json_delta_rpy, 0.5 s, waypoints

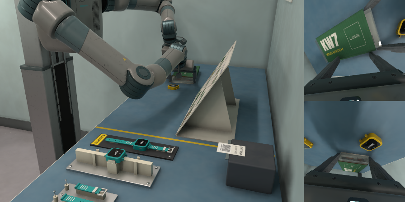R 466 310 26, -5 71 -71, -100 -7 0, 116. L 389 407 40, 4 30 -95, -17 -94 -30, 120. Base. Camera 769 -1069 472, -30 88 -38, 95 32 -1

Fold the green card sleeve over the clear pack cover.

{"right": {"position": {"x": -3.3, "y": 0.6, "z": -2.1}, "rotation": {"roll": -0.6, "pitch": 0.1, "yaw": 0.5}, "grip": 0.83}, "left": {"position": {"x": -3.7, "y": -0.4, "z": 0.1}, "rotation": {"roll": 1.0, "pitch": -0.9, "yaw": -1.5}}, "base": {"forward": 0.1, "left": 0.0, "turn_left": 0.0}}
